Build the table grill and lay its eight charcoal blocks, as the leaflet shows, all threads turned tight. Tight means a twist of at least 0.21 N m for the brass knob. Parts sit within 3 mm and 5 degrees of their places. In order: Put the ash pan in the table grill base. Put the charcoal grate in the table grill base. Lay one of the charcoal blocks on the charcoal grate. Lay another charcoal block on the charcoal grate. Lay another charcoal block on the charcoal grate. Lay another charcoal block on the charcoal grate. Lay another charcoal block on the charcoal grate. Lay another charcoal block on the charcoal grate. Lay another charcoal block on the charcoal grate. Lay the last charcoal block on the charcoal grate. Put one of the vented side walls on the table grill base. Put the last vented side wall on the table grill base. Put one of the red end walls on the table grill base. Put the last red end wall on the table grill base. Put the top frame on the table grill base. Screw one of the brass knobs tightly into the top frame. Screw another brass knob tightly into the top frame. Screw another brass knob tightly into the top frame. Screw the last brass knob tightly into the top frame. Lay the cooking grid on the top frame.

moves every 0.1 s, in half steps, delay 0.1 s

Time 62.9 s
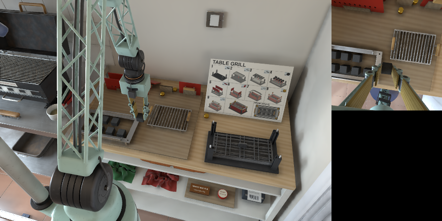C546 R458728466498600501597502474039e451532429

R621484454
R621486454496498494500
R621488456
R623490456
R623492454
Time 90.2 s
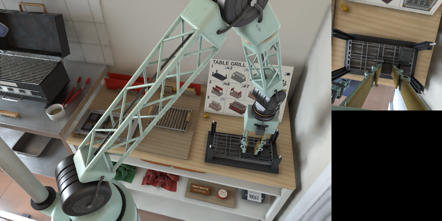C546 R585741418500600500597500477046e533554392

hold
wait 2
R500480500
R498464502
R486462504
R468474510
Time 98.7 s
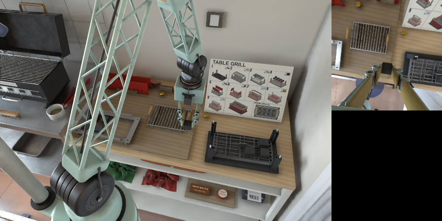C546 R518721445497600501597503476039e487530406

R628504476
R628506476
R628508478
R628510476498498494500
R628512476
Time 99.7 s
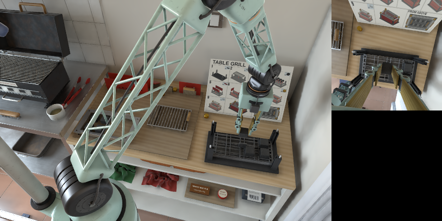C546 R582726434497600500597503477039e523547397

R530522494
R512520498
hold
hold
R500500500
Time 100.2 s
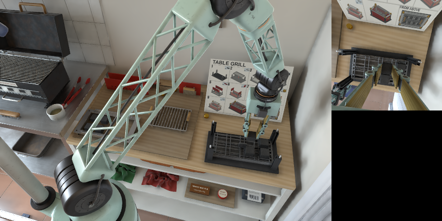C546 R589731433500600500597500477039e528551398

R500502500
hold
hold
R500518500
R500538500
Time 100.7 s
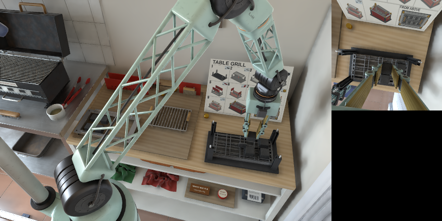C546 R589731433500600500597500477039e528551398

R500544500
R498532498
R500522500
R500516500
R500508500
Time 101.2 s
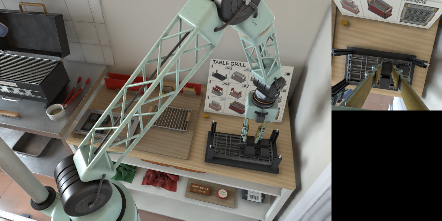C546 R589740433500600500597500477039e532557400

hold
hold
R500500500500500500510
hold
hold
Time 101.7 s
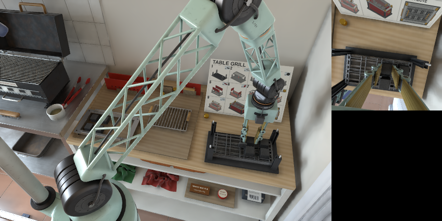C546 R589741433500600500597500477047e533557401

hold
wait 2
R500478500
R496456502
R474446508
R446456515
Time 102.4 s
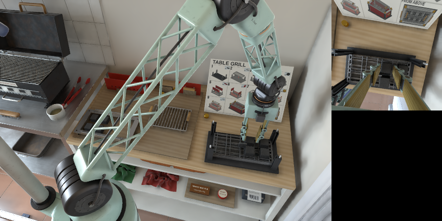C546 R589736433500600500597500477049e530554399

R416464525
R392468531
R379474536
R375480538
R375484536
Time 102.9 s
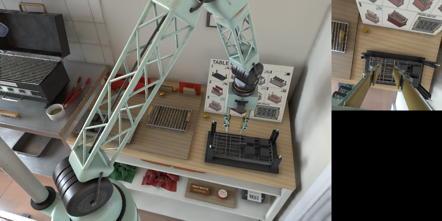C546 R566726439501600500597499477049e513542402

R373488536500502504500
R373490536
R373494536
R375494536
R373496536
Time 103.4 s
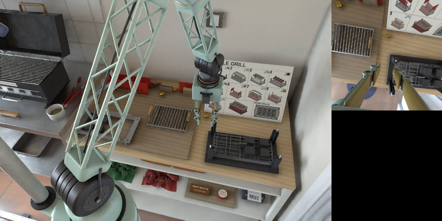C546 R533723449503600500597497476049e493534409

R373498538
R373498538
R373500536500502506500
R373502536
R373504538
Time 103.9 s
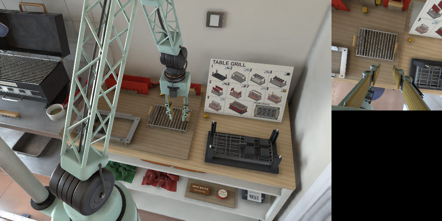C546 R499722459503600499597497475049e473530417

R375504538
R373504536
R373506536
R371510538
R373512538502502506500
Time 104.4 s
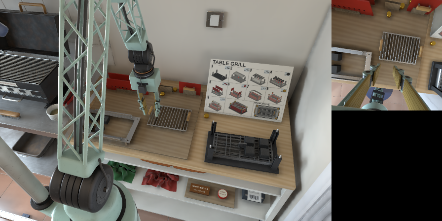C546 R466723468503600499597497475049e452530425

R373512538
R373514536
R373518536
R373522536
R375526538
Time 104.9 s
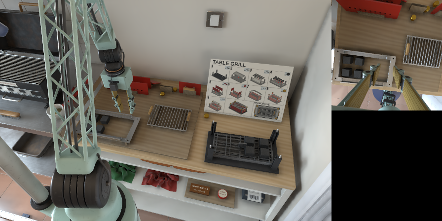C546 R433727478503600499596497474049e430533433

R382534534
R396540531
R416544525
R448548517
R474546506
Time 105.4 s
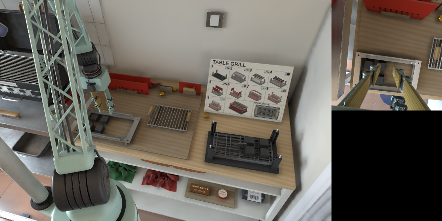C546 R405735486503600499596497474049e410542443

R492534502
R498522502
R500512502
hold
hold
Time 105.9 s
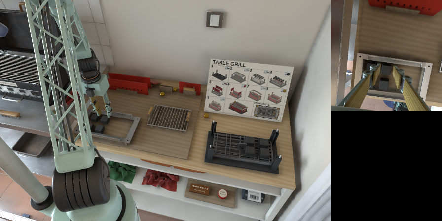C546 R401743487501600500597499474049e408547449

hold
R496510488
R494518480
R494524484
R496522492
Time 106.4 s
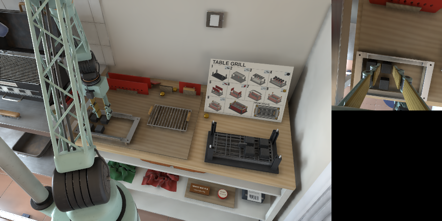C546 R401745485500600500597500474049e407548450

R498518498500500502500
R500514500
hold
hold
hold
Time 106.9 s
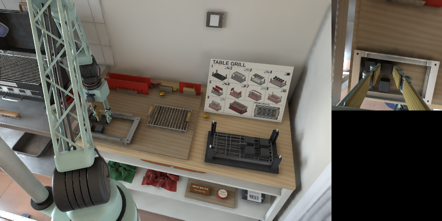C546 R400750484500600500597500474049e407551453

R500500500500500500484
hold
hold
hold
hold
